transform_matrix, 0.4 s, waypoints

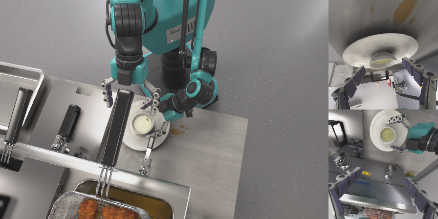R 436 -389 259, 37 -34 -87, 68 73 0, 116. L 419 -364 46, -23 -71 -67, 95 -31 0, 104. Camera 703 -396 911, -31 12 -94, 51 86 -6
right matrix: -0.632 0.682 0.368 0.436 0.591 0.732 -0.340 -0.389 -0.501 0.003 -0.866 0.259; gripper: 0.116
left matrix: 0.204 0.951 -0.232 0.419 0.636 -0.309 -0.707 -0.364 -0.744 -0.004 -0.668 0.046; gripper: 0.104

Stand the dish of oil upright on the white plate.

right matrix: -0.632 0.682 0.368 0.436 0.591 0.732 -0.341 -0.389 -0.502 0.002 -0.865 0.259
left matrix: 0.204 0.951 -0.233 0.433 0.637 -0.309 -0.706 -0.319 -0.744 -0.004 -0.669 0.103; gripper: 0.110
